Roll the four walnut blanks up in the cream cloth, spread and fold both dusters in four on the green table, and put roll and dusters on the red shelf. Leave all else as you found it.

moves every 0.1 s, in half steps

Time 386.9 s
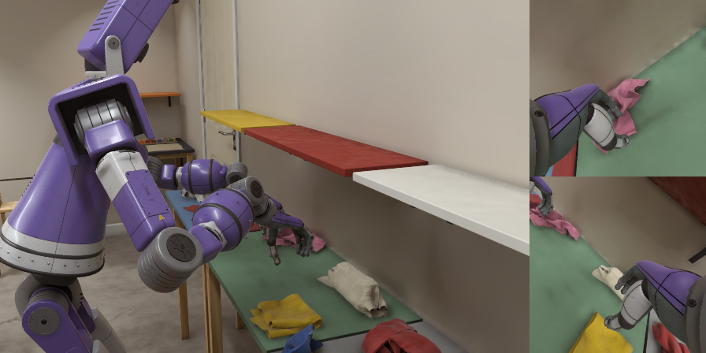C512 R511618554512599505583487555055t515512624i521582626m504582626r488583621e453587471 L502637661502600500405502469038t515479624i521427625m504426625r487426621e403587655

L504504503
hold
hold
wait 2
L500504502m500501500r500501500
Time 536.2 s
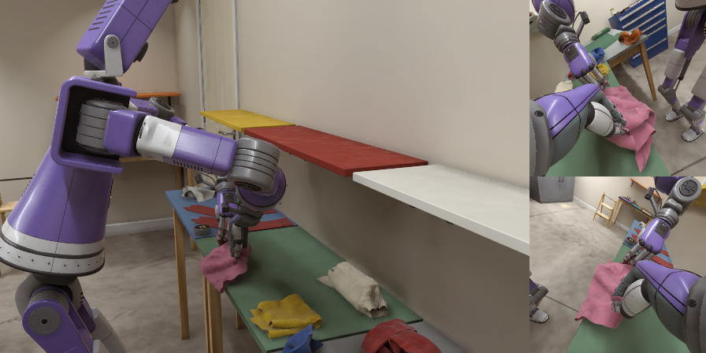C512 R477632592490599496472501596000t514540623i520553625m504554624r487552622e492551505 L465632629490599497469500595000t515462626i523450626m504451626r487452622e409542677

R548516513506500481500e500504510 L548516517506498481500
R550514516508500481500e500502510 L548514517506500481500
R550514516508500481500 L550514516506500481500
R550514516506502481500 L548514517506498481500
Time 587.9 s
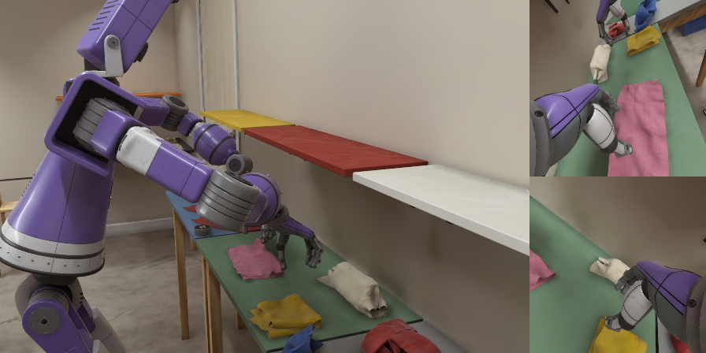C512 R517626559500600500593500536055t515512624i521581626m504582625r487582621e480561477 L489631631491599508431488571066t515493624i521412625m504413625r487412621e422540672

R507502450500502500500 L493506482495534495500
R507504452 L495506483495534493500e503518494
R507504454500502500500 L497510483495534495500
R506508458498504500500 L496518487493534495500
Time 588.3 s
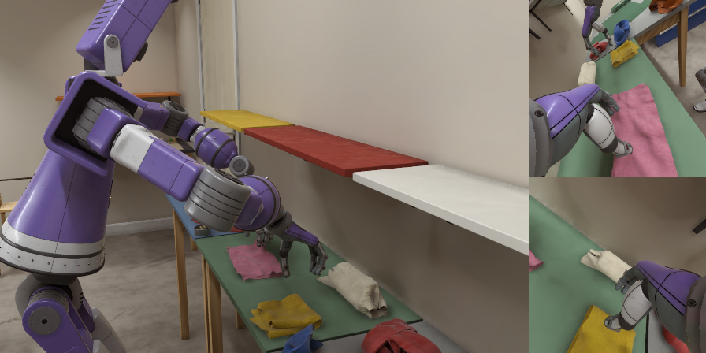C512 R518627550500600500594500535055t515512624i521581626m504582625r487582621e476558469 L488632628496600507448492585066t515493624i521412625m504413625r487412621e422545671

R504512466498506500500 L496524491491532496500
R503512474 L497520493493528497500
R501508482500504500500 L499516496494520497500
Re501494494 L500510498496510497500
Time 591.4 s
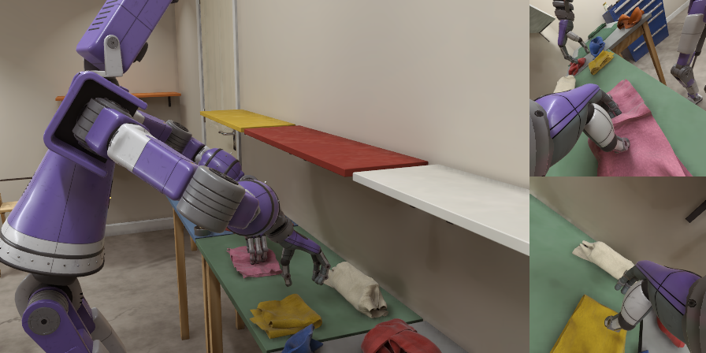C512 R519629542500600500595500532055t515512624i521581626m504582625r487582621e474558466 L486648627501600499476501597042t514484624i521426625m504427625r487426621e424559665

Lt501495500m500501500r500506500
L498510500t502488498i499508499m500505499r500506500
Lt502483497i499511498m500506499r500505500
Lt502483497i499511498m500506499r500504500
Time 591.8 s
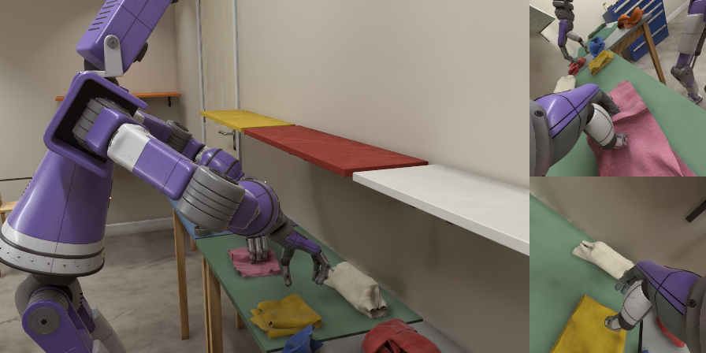C512 R519629542500600500595500532055t515512624i521581626m504582625r487582621e474558466 L486648627501600499476501597027t515474623i521433625m504432624r487433621e424559665

Li500508499m500505500r500504500
Lt500498500m500504500r500505500
Lt500502501i500502501r500505500
Lt500504501m500502501r500504500
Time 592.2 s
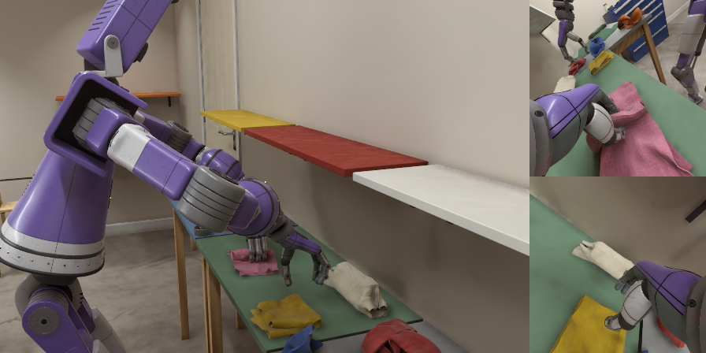C512 R519629542500600500595500532055t515512624i521581626m504582625r487582621e474557466 L486648627501600499476501597012t516466622i521439624m504437624r487439621e424560665

L497508504t500504501r500504500
Lt500504501
L497510504
Lt500503501r500502500
Lt500504501i501499501
hold
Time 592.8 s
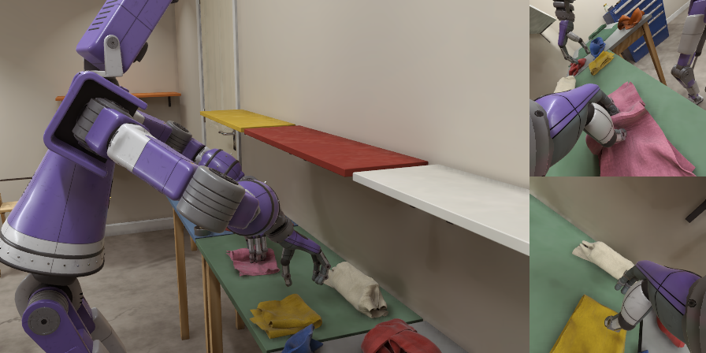C512 R519629542500600500595500532055t515512624i521581626m504582625r487582621e474557466 L487648627501600499476502597015t516469623i521440625m504439625r487444622e424560665

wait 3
Lt500499500i500501500m500502500
Lt500494499i500503499m500503500
Lt500490498i500506498m500504499
L497510504r500501500
L498508502t501493498r500502500
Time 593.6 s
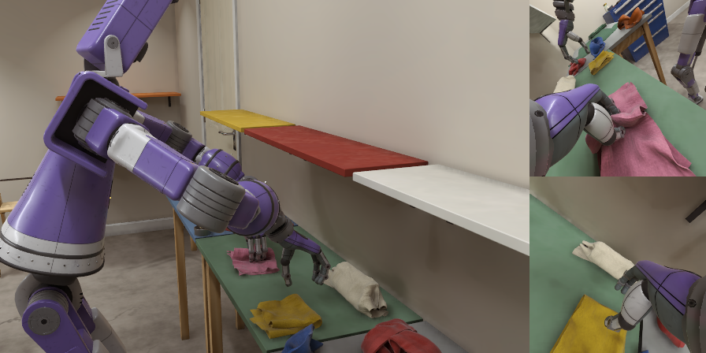C512 R519629542500600500595500532055t515512624i521581626m504582625r487582621e474558466 L486648627501600499476501597005t515463622i521444623m504443624r487444622e424560665

Li499503500m500502500
Lt501495499
L498506502r500501500
L500506502t501494498i500504499m500502500r500502500
Lt501493498
Lm500503500
hold
Li500504499r500501500
hold
L498504502t501492498i500505499r500501500
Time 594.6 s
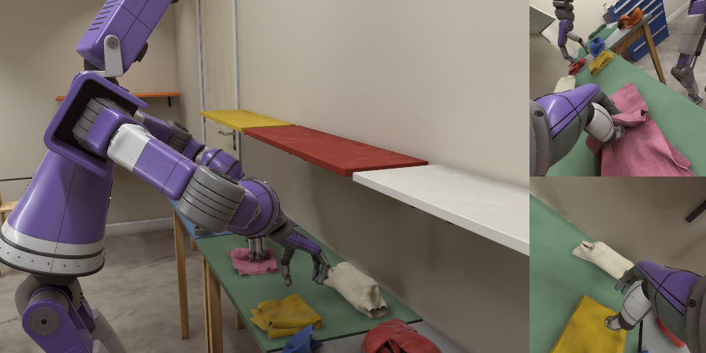C512 R519629542500600500595500532055t515512624i521581626m504582625r487582621e474557466 L487648627501600499476501597003t515463623i521446624m504445624r487448622e424559665

L498498502502500500500
L498490502m500503500r500501500
L498478500m500503499r500502500
L498468500t501491498i499505499m500503499
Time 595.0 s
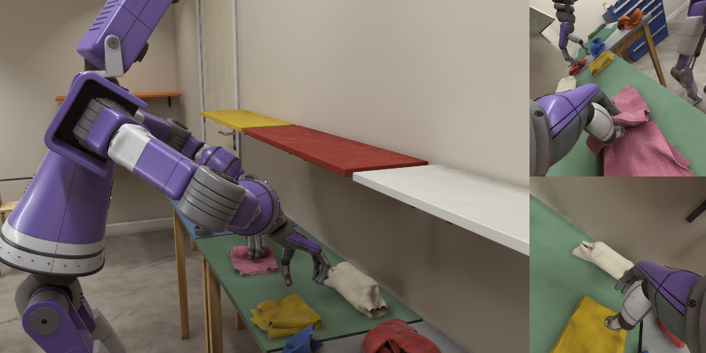C512 R519629542500600500595500532055t515512624i521581626m504582625r487582621e474557466 L486645627501600500476500597002t515463623i521446624m504446625r487449622e424558666

L498466498502500500500m500503499
L496466497t501491497i499506498
L494466499502500502500t501490497i500507498m500504499r500502500
L492466499502498502500e493470513
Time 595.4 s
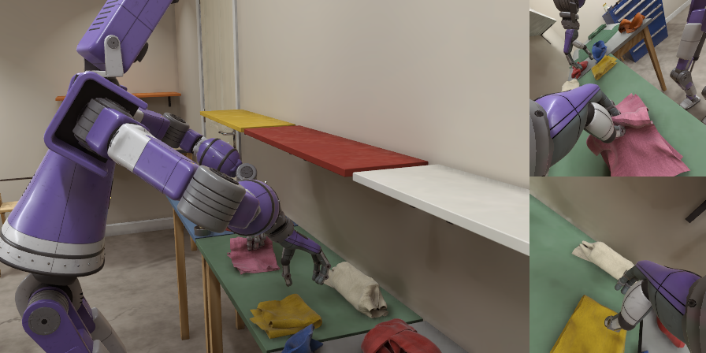C512 R519629542500600500595500532055t515512624i521581626m504582625r487582621e474557466 L485637627500600501476499597001t515463624i521447625m504447625r487451622e422553669

L491466496
L491466496502498500500t501489496i499507497m500504498
L491468496502498500500t501488496r500501500
L491468496502496500500
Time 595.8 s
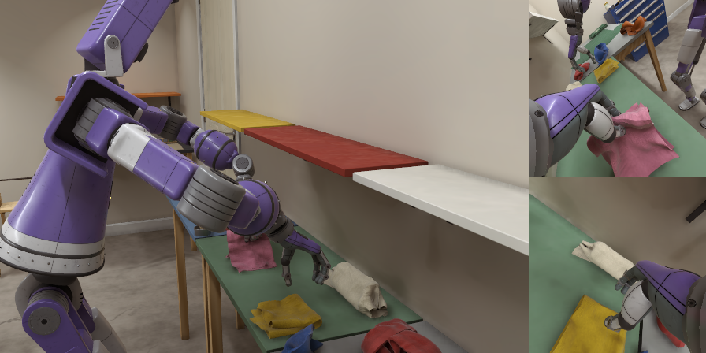C512 R519629542500600500595500532055t515512624i521581626m504582625r487582621e474557466 L483630626500600503474497597001t515463624i521447625m504447625r487452622e420547671

L489468496504494503500
L489468496504494503500
L489468494504494501500m501504499
L487468493504492501500
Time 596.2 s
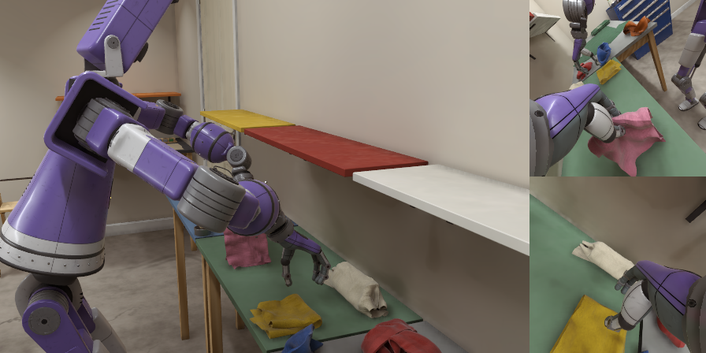C512 R519629542500600500595500532055t515512624i521581626m504582625r487582621e474557466 L481623625499600505470494595001t515463624i521447625m504447625r487452622e417543674

L487468495504492503500e488470510
L485470495504492503500e488470508
L485468495504490503500
L487468493504490501500
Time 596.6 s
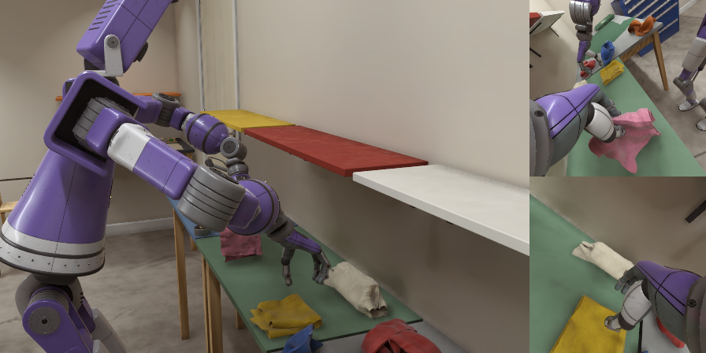C512 R519629542500600500595500532055t515512624i521581626m504582625r487582621e474557466 L477616624497600508463491593001t515463624i521447625m504447625r487452622e414537676

L489476496504492501500
L493482497504494501500
L494492497
hold
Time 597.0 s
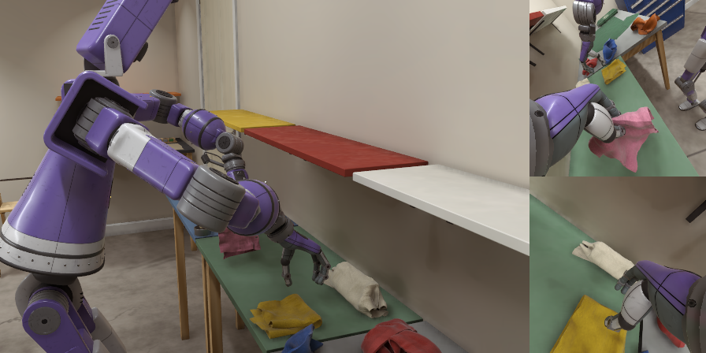C512 R519629542500600500595500532055t515512624i521581626m504582625r487582621e474557466 L476613623496599510460489591001t515463624i521447625m504447625r487452622e412534676

hold
hold
hold
hold
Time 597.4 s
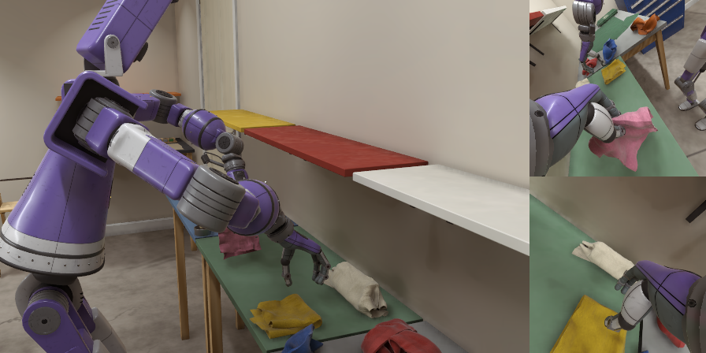C512 R519629542500600500595500532055t515512624i521581626m504582625r487582621e474557466 L476613623496599510460489591001t515463624i521447625m504447625r487452622e412534676

hold
hold
hold
hold
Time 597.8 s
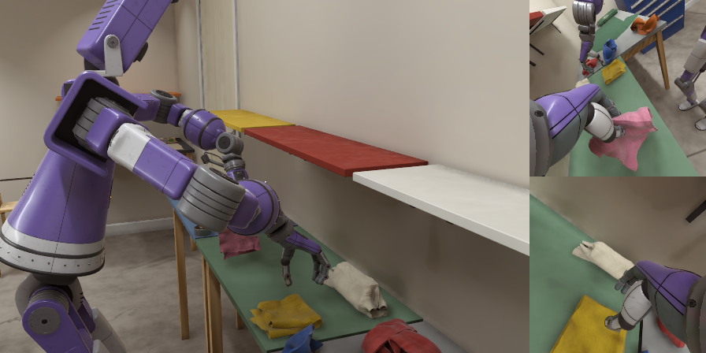C512 R519629542500600500595500532055t515512624i521581626m504582625r487582621e474557466 L476613623496599510460489591001t515463624i521447625m504447625r487452622e412534676

hold
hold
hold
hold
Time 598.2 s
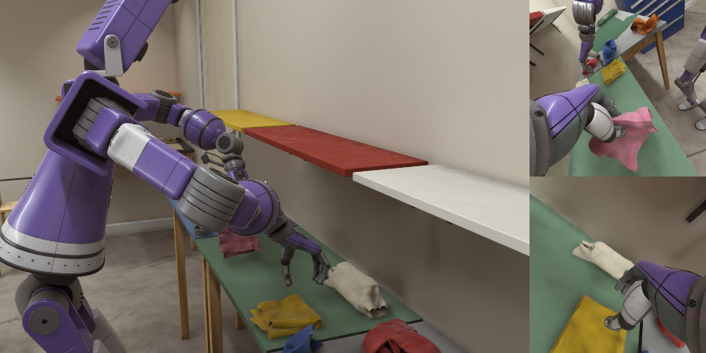C512 R519629542500600500595500532055t515512624i521581626m504582625r487582621e474557466 L476613623496599510460489591001t515463624i521447625m504447625r487452622e412534676

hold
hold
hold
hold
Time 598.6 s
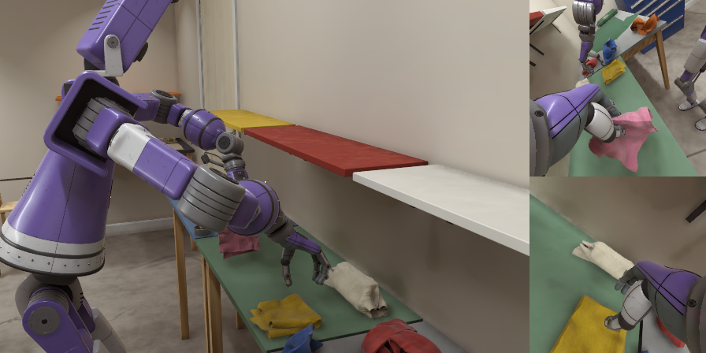C512 R519629542500600500595500532055t515512624i521581626m504582625r487582621e474557466 L476613623496599510460489591001t515463624i521447625m504447625r487452622e412534676

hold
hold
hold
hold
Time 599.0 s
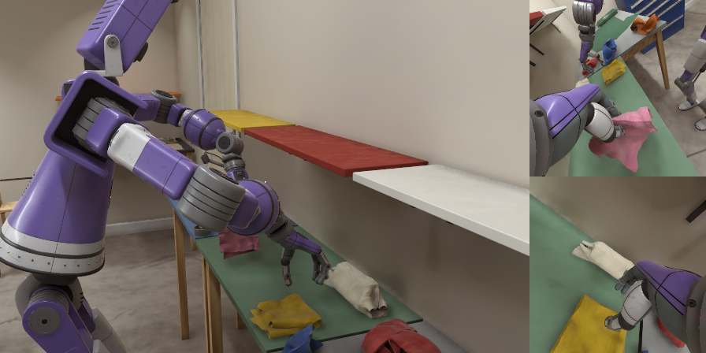C512 R519629542500600500595500532055t515512624i521581626m504582625r487582621e474557466 L476613623496599510460489591001t515463624i521447625m504447625r487452622e412534676

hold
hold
L498500502500494502500
L496500501502486502500
L492498500504478503500
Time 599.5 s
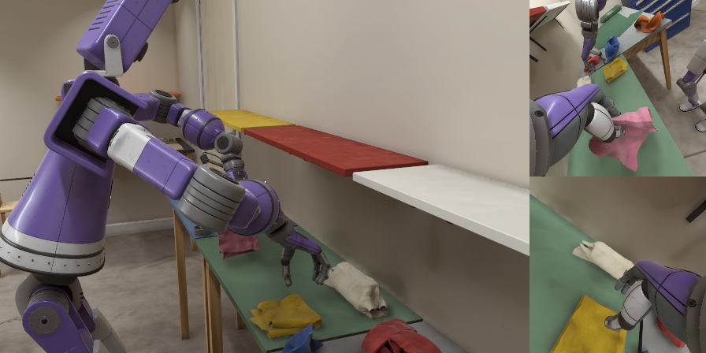C512 R519629542500600500595500532055t515512624i521581626m504582625r487582621e474557466 L475613624495599510456489589001t515463624i521447625m504447625r487452622e412534677

L490498500506472503500
L488498500505470505500
L488500500505470505500e493486503
L488500500505470505500e493486503
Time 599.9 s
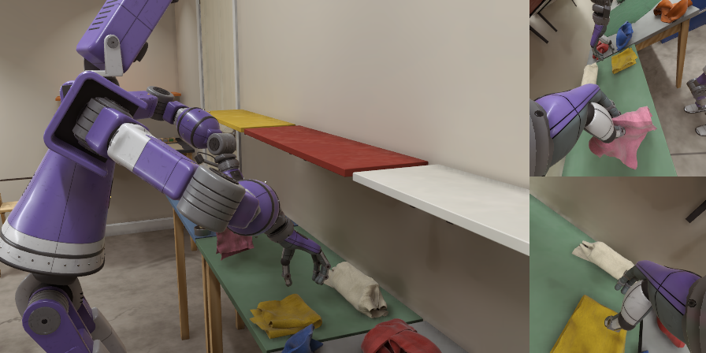C512 R519629542500600500595500532055t515512624i521581626m504582625r487582621e474557466 L473613624489599513437483576001t515463624i521447625m504447625r487452622e410532677

L488498500506470503500
L487498502505468505500
L487500502505468505500
L488500500503470505500
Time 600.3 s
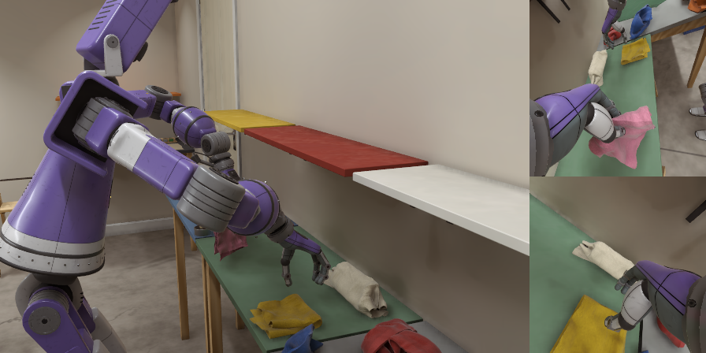C512 R519629542500600500595500532055t515512624i521581626m504582625r487582621e474557466 L470613624483598513422478559001t515463624i521447625m504447625r487452622e409531678

L486500499503470505500
L484500501503468505500
L482502501503468505500
L480504500503470505500
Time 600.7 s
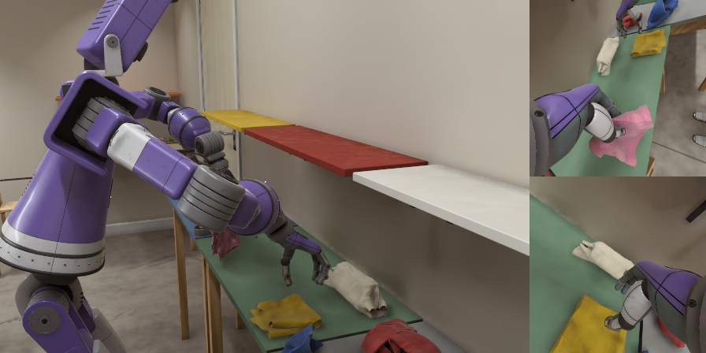C512 R519629542500600500595500532055t515512624i521581626m504582625r487582621e474557466 L466613624477597510412475539001t515463624i521447625m504447625r487452622e407532678

L478504500501470506500
L478502500501470506500e496500501
L478502500501468504500e496500501
L478502500501470504500
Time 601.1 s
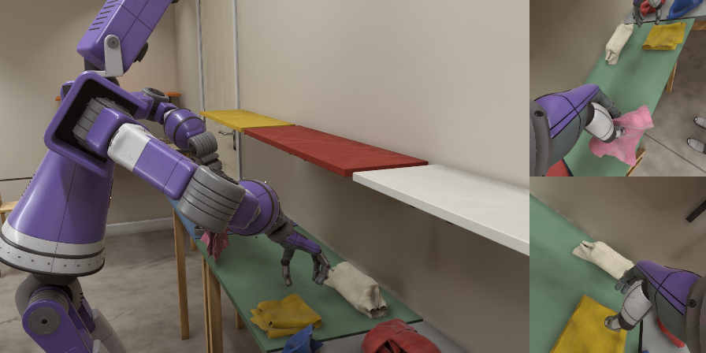C512 R519629542500600500595500532055t515512624i521581626m504582625r487582621e474557466 L461614624472596505406471518001t514463624i521447625m504447625r487452622e405533679

L476504499501470506500
L478504500501470506500
L476504499501470504500
L476508499501472504500
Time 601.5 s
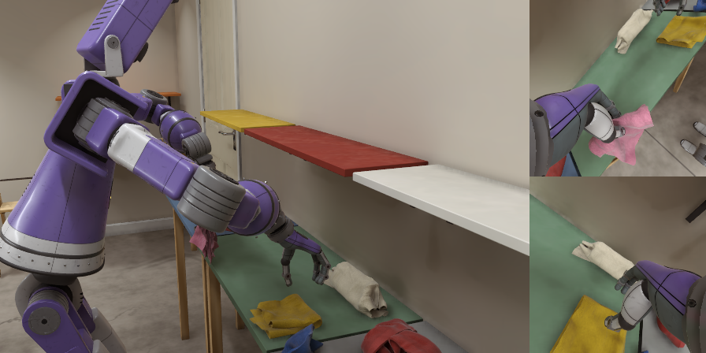C512 R519629542500600500595500532055t515512624i521581626m504582625r487582621e474557466 L456614623468595499405468497001t514463624i521447625m504447625r487452622e404534679

L476514499501474506500
L477520502501478506500
L475524503501482504500
L477530504499486504500
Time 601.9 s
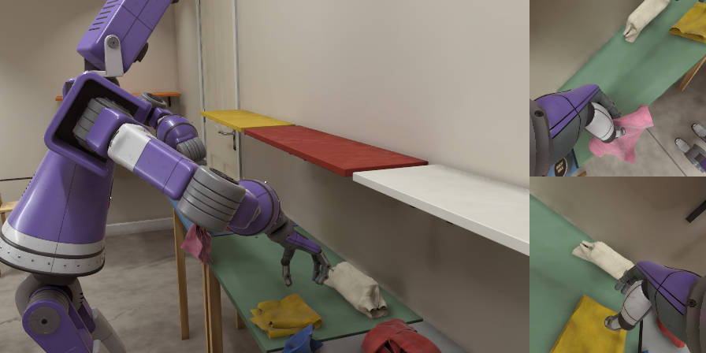C512 R519629542500600500595500532055t515512624i521581626m504582625r487582621e474557466 L450619624465593494408464483001t514463624i521447625m504447625r487452622e403537679

L481534505500488502500
L485536503500492502500
L489538504500494500500e502512498
L497538504
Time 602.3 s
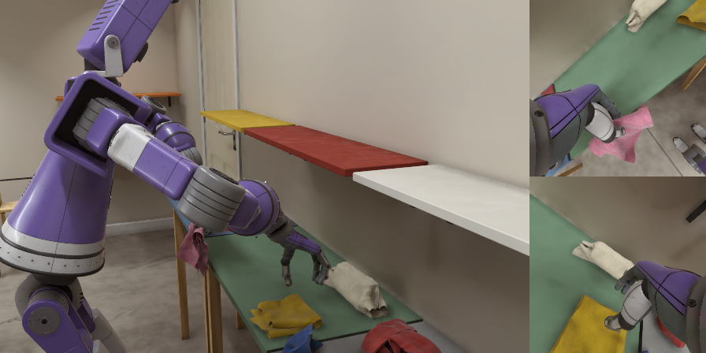C512 R519629542500600500595500532055t515512624i521581626m504582625r487582621e474557466 L448626624464593492410463478001t514463624i521447625m504447625r487452622e402540679

L501540504500498498500
L505538505500498498500
L509534508500498498500
L515528507501498496500
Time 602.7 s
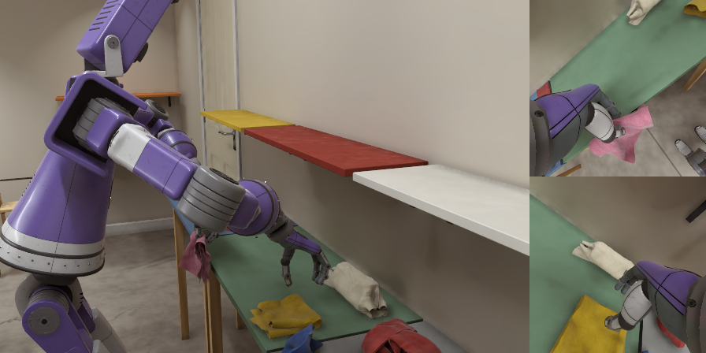C512 R519629542500600500595500532055t515512624i521581626m504582625r487582621e474557466 L449634626466593491410465476001t514463624i521447625m504447625r487452622e404544678

L521526508501498496500
L529522510501498496500
L534518513501498494500
L536514513501498494500
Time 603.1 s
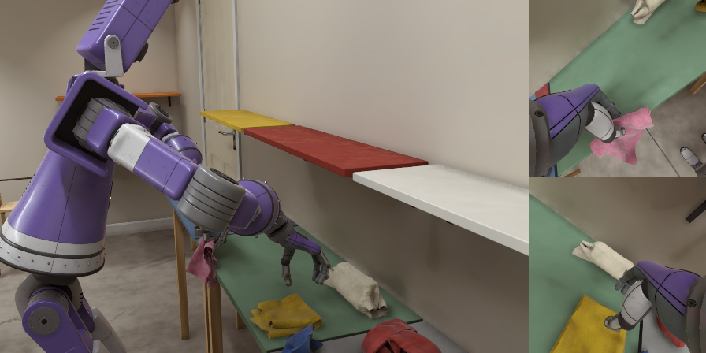C512 R519629542500600500595500532055t515512624i521581626m504582625r487582621e474557466 L456639628469595492409468475001t514463624i521447625m504447625r487452622e407546677

L536512513501498494500e522502492
L540512514503500494500
L544510514503500494500i500507498
L544510514501498494500
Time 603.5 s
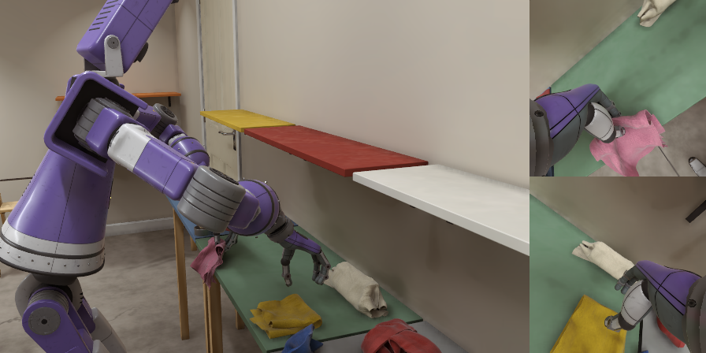C512 R519629542500600500595500532055t515512624i521581626m504582625r487582621e474557466 L464641631472596493408472474001t514463624i521447625m504447626r487452622e411547675

L546508515501498494500
L546508515501498494500i499507497
L546506515501500494500
L542508514501500494500i499507497e522500490
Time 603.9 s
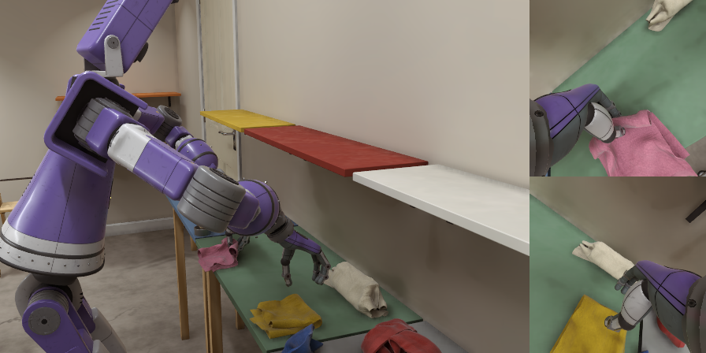C512 R519629542500600500595500532055t515512624i521581626m504582625r487582621e474557466 L474643634476597493407475473001t514463624i521448625m504447626r487452622e415548673

L540506514501500494500
L540506514503498494500
L540506514
L538506513501500496500
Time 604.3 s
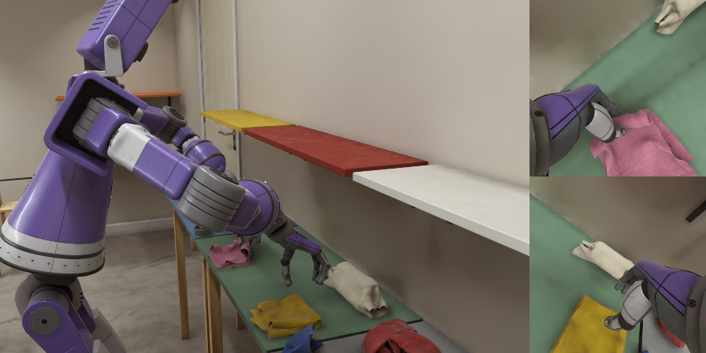C512 R519629542500600500595500532055t515512624i521581626m504582625r487582621e474557466 L483644637479598494407478472001t514463624i521448625m504447626r487452622e420549671

L537504511501500494500
L533504510
L531504510501500496500
L525504509501500496500
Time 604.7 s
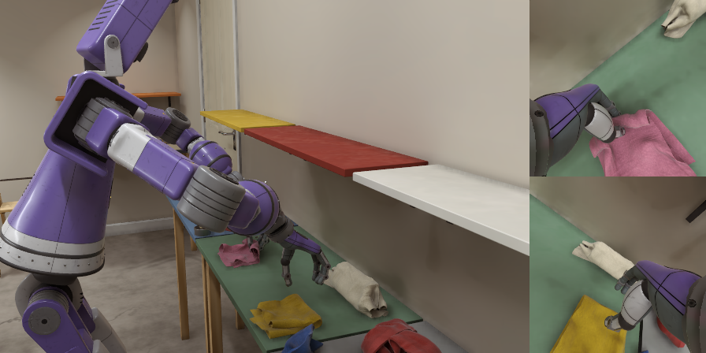C512 R519629542500600500595500532055t515512624i521581626m504582625r487582621e474557466 L490645639482598495406481472001t514463624i521448625m504447626r487452622e423550669

L521504508
L517502505
L513500505500500498500
hold
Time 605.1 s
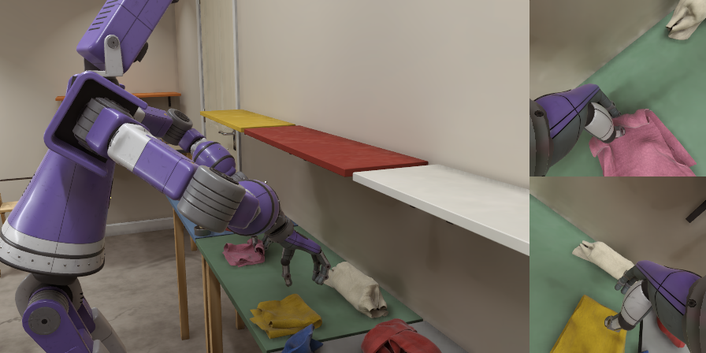C512 R519629542500600500595500532055t515512624i521581626m504582625r487582621e474557466 L493646640483598495406483472001t514463624i521448625m504447626r487452622e425550668

hold
hold
Lt502490497i500505498m500502498r500498500
L502500500500500498500t501500499i500495500m499494499r500489501
L504500501t501511500i500486500m500489499r499477502
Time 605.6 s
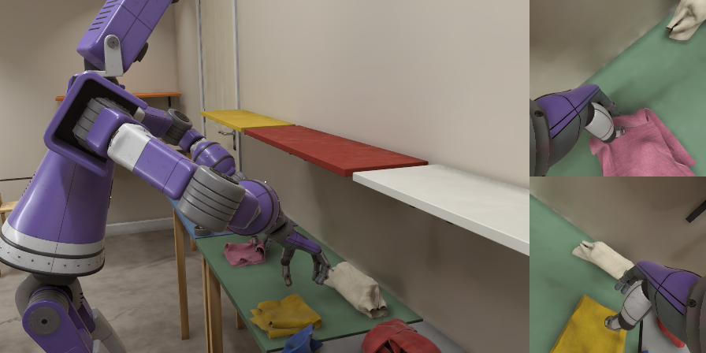C512 R519629542500600500595500532055t515512624i521581626m504582625r487582621e474557466 L493646641484599495406484472004t515463623i521445625m504444625r487446622e424551668

L504498501500500498500t501516501i500482501m500486500r500479500e504494499
L504496501503500496500i500485500m500486500r501486499
L504496501m500491501r501494498
L502498500500500498500
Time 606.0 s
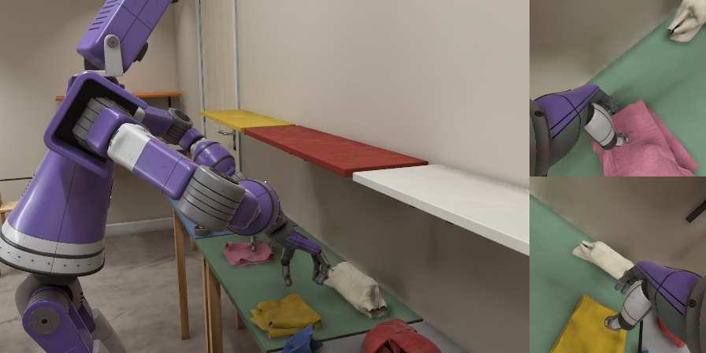C512 R519629542500600500595500532055t515512624i521581626m504582625r487582621e474557466 L494645641486599496405486471035t515478624i521428625m504428625r488428622e425550668

L504498501500500498500
L504498503501500496500
L506498503501500496500
L506496503501500494500
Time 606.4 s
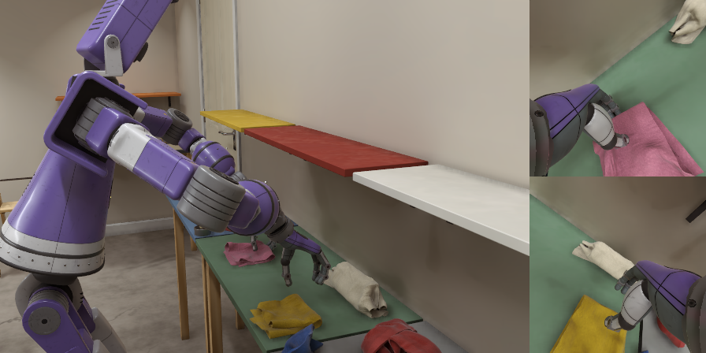C512 R519629542500600500595500532055t515512624i521581626m504582625r487582621e474557466 L495645641489599497405488471036t515479625i521427625m504428626r488427621e424550668

L508494501501500494500
L509492504503500493500
L513490505503500493500
L515492505501500492500
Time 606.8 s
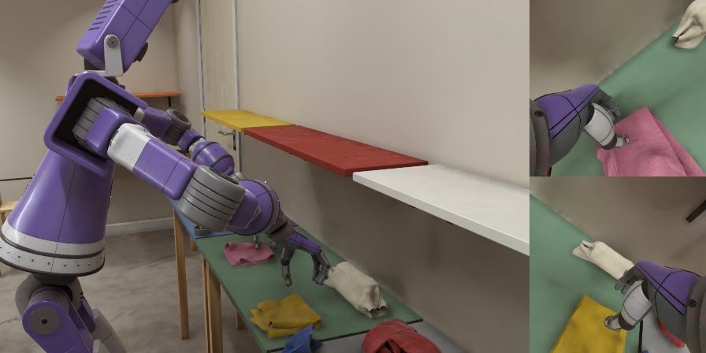C512 R519629542500600500595500532055t515512624i521581626m504582625r487582621e474557466 L498643642494600499404494471036t515479625i521427625m504428626r488427621e424551668

L517494505501500492500
L519498506501500494500
L521498506501500496500
L523500506501500496500
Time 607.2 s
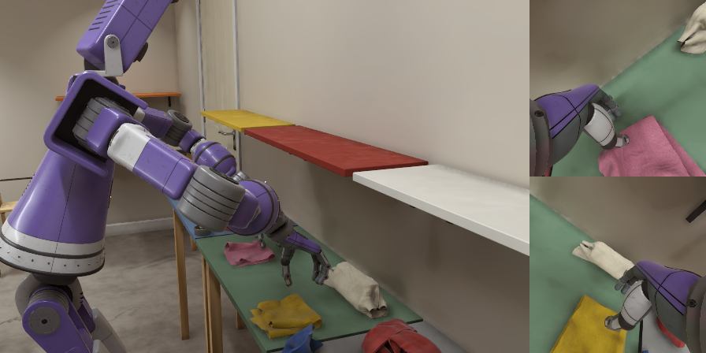C512 R519629542500600500595500532055t515512624i521581626m504582625r487582621e474557466 L501642643497600499404497471036t515479625i521427625m504428626r488427621e424551668

L525500509
L523500508502500498500
L523496506503500496500
L517490505
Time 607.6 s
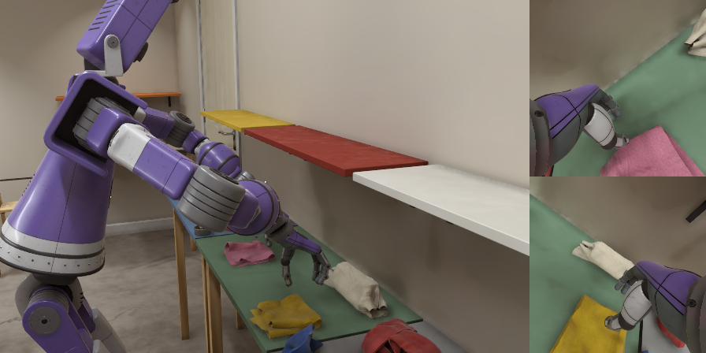C512 R519629542500600500595500532055t515512624i521581626m504582625r487582621e474557466 L507642645500600501404500471036t515479625i521427625m504428626r488427621e427552666

L511482504e506484501
L507474503
L504470501
L500472500
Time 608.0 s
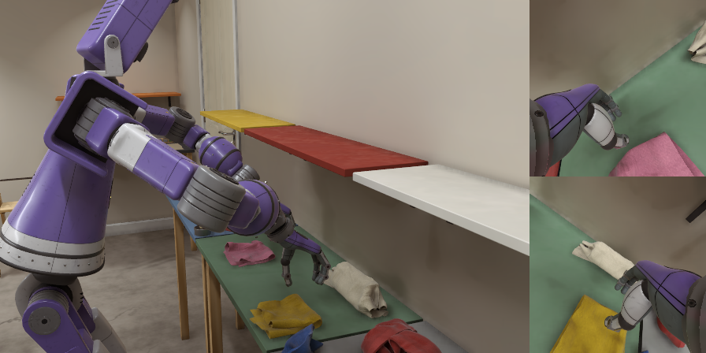C512 R519629542500600500595500532055t515512624i521581626m504582625r487582621e474557466 L508636646500600501404500471036t515479625i521427625m504428626r488427621e427549667

L500478500
hold
L500496500
hold
hold
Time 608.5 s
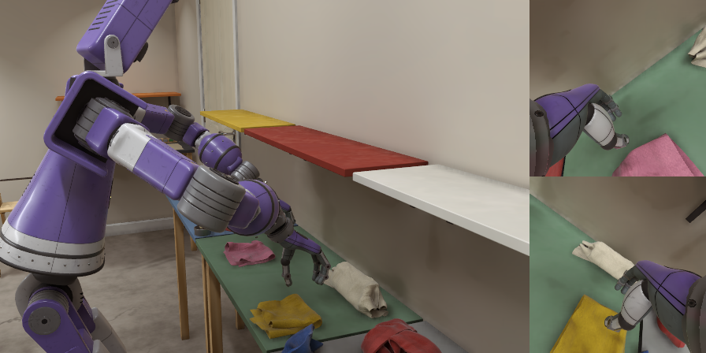C512 R519629542500600500595500532055t515512624i521581626m504582625r487582621e474557466 L508634646500600501404500471036t515479625i521427625m504428626r488427621e427547668

R500506498t500504500i500497499m500497500r500497500
R503512496500500502500i500499499m500499500r500496500
R503520494t500509500i500496500m500498500
R503526494499500504500t500500501i500500501
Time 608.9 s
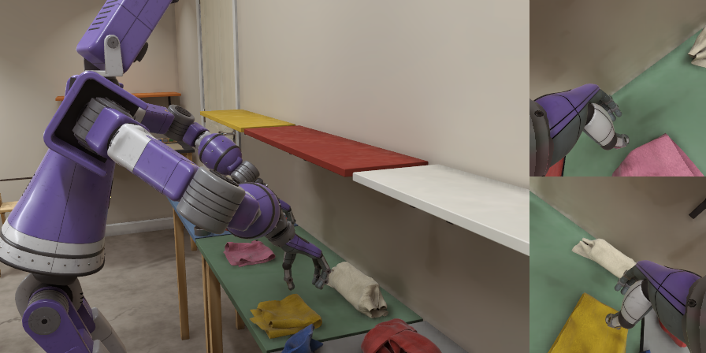C512 R519632542499600499595501532046t515518624i521579625m504580625r487579621e474558466 L508634646500600501404500471036t515479625i521427625m504428626r488427621e427547668

R503530493t500504500i500496500m500498500
R504528491500500502500t500498500i500499500m500498500
R503528493500500502500m500498500
R503528494500500502500
